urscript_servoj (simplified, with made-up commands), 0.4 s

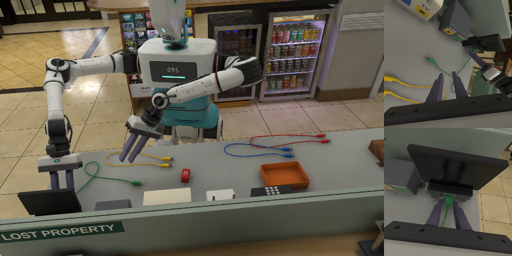R joints 105 43 -122 80 -88 39 23, 679 -267 43, 54 16 -82, 28 -96 0, 33. L joints 111 16 -110 102 83 -40 -42, 495 -104 108, 35 -51 -78, 57 -55 61, 28. Torso joints 269. Base. Camera 1158 304 762, -79 -18 -59, -19 98 -5
right: servoj([1.8361, 0.7467, -2.1223, 1.3886, -1.5365, 0.6804, 0.4050])
right: rq_move(190)
left: servoj([1.9383, 0.2754, -1.9248, 1.7879, 1.4487, -0.6895, -0.7261])
left: rq_move(200)
set_torso([0.269])
set_base([0.000, 0.000, 0.0000])

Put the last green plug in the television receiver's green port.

right: servoj([1.9518, 0.8834, -2.1480, 1.5590, -1.5097, 0.7279, 0.4115])
right: rq_move(168)
left: servoj([1.9674, 0.1769, -1.9216, 1.6874, 1.5643, -0.8570, -0.6219])
left: rq_move(167)
set_base([0.000, 0.000, 0.0003])
